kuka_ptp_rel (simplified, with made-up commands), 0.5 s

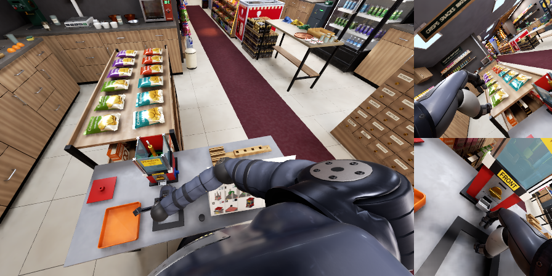R joints 39 -2 -105 68 7 -80 118, 397 64 24, -1 0 -100, 95 -31 -1, 43, tips 15 18 124, 24 76 125, 6 76 125, -10 40 66, -21 39 59. L joints -45 70 64 126 98 -41 -9, 459 371 562, 52 -25 -82, -74 35 -57, 35, tips 15 -22 124, 24 -71 125, 7 -71 125, -10 -40 66, -22 -39 59. Torso joints 879. Base. Head -27 52. Camera 117 -33 824, 55 -28 -79, -45 -89 0

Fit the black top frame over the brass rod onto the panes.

R: PTP_REL {A1 -2.34, A2 -0.17, A3 2.57, A4 -1.96, A5 -2.76, A6 1.07, A7 -1.73}
L: PTP_REL {A1 0.02, A2 0.01, A3 0.05, A4 -0.01, A5 0.03, A6 -0.05, A7 0.02}
L: GRIP(34.3)
